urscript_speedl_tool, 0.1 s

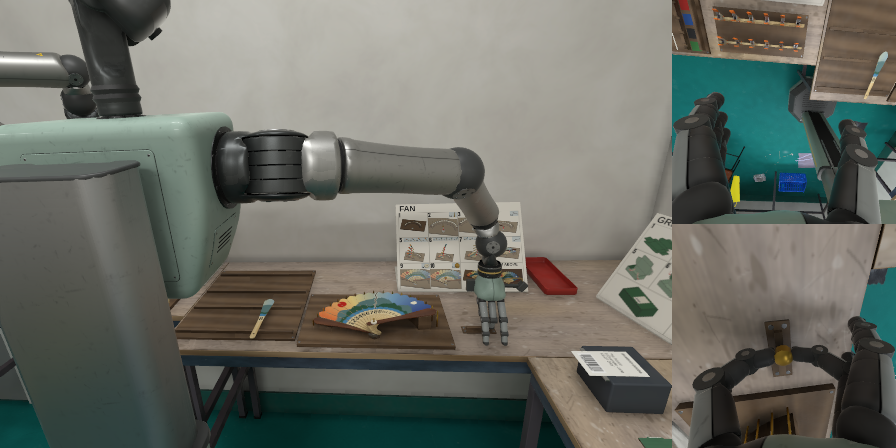R 384 618 868, 0 100 -9, -9 -9 -99, 13, tips 0 -17 128, 23 78 145, 0 14 130, -23 78 145. L -658 215 995, 0 100 -1, 100 0 -10, 126, tips 0 76 145, 23 -74 147, 0 -74 147, -23 -74 147. Base. Camera 632, -2 33 94, 100 5 0

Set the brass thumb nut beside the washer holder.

speedl(in_tool([0.006, -0.008, 0.009, 0.00, 0.00, 0.00]), a=5) # right
rq_move(255) # right
set_thumb([0.000, 0.000, 0.000]) # right
set_index([0.000, 0.000, 0.000]) # right
set_middle([0.000, 0.000, 0.000]) # right
set_ring([0.000, 0.000, 0.000]) # right
speedl(in_tool([0.000, 0.000, 0.000, 0.00, 0.00, 0.00]), a=5) # left
rq_move(0) # left
set_thumb([0.000, 0.000, 0.000]) # left
set_index([0.000, 0.000, 0.000]) # left
set_middle([0.000, 0.000, 0.000]) # left
set_ring([0.000, 0.000, 0.000]) # left
set_base([0.000, 0.000, 0.00])
